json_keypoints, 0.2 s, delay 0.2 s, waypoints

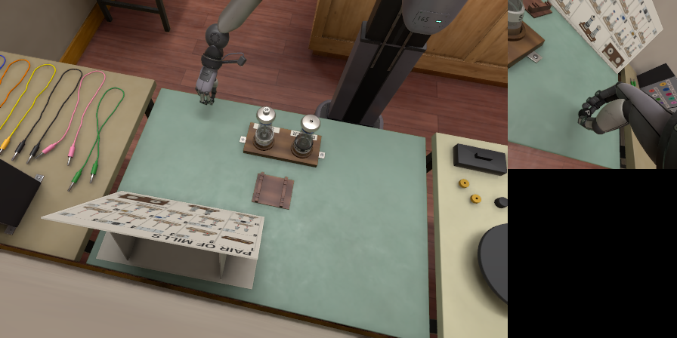R 413 -620 74, 0 0 -100, 96 -27 0, 12, tips 13 24 104, 20 48 106, 5 49 105, -8 31 51. Base. Camera 992 -359 897, -40 -7 -91, -21 98 2
{"arm": {"points": [413.1, -620.0, 193.9, 397.3, -615.8, 73.9, 428.4, -624.4, 73.8], "thumb": [12.7, 23.7, 104.4], "index": [20.3, 48.1, 106.1], "middle": [5.1, 49.1, 105.2], "ring": [-8.1, 31.2, 50.6]}, "base": [0.0, 0.0, 0.000]}

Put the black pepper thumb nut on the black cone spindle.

{"arm": {"points": [412.9, -619.3, 197.1, 403.1, -616.1, 77.1, 422.3, -621.5, 77.0], "thumb": [13.6, 34.7, 101.6], "index": [18.8, 41.1, 103.7], "middle": [4.5, 44.4, 103.3], "ring": [-8.1, 31.3, 50.6]}, "base": [0.1, 0.7, 0.000]}
